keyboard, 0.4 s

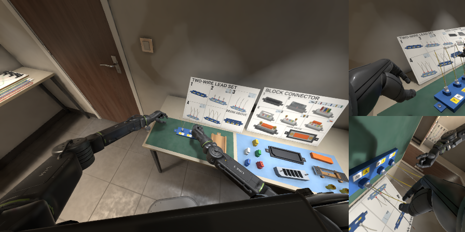R 149 583 393, 32 20 93, -95 1 32, 1, tips 13 29 105, 13 49 106, 5 37 62, -9 34 55, -18 33 50. L -56 600 460, 68 73 10, -40 48 -78, 8, tips 13 -24 105, 13 -54 105, 5 -37 62, -8 -34 55, -18 -33 50. Base. Camera 696, 0 77 63, 100 0 0

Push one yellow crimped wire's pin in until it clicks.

R> a6 r4 s17
